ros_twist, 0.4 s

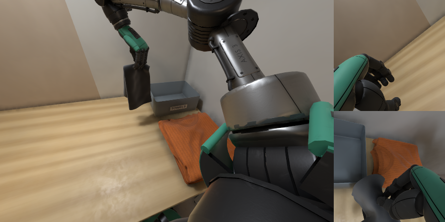R 560 -315 334, 21 3 -98, -80 -57 -19, 0, tips 26 41 123, 20 56 127, 4 48 125, -13 47 121, -28 49 109. L 521 294 225, 32 -14 -94, -85 39 -35, 31, tips 15 -24 124, 21 -69 125, 4 -69 125, -13 -70 122, -28 -72 109. Base. Head -43 35. Camera 118 -60 507, 52 -55 -65, -68 -73 8

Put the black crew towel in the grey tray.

right_twist: {linear: {x: 0.037, y: -0.102, z: 0.033}, angular: {x: -0.11, y: 0.06, z: 0.52}}
right_gripper: {position: 0.000}
right_thumb: {thumb_x: 0.000, thumb_y: 0.000, thumb_z: 0.000}
right_index: {index_x: 0.000, index_y: 0.000, index_z: 0.000}
right_middle: {middle_x: 0.000, middle_y: 0.000, middle_z: 0.000}
right_ring: {ring_x: 0.000, ring_y: 0.000, ring_z: 0.000}
right_little: {little_x: 0.000, little_y: 0.000, little_z: 0.000}
left_twist: {linear: {x: 0.000, y: 0.000, z: 0.000}, angular: {x: 0.00, y: 0.00, z: 0.00}}
left_gripper: {position: 0.031}
left_thumb: {thumb_x: 0.000, thumb_y: 0.000, thumb_z: 0.000}
left_index: {index_x: 0.000, index_y: 0.000, index_z: 0.000}
left_middle: {middle_x: 0.000, middle_y: 0.000, middle_z: 0.000}
left_ring: {ring_x: 0.000, ring_y: 0.000, ring_z: 0.000}
left_little: {little_x: 0.000, little_y: 0.000, little_z: 0.000}
cmd_vel: {linear: {x: 0.000, y: 0.000}, angular: {z: 0.000}}
head: {pan: 0.00, tilt: 0.00}
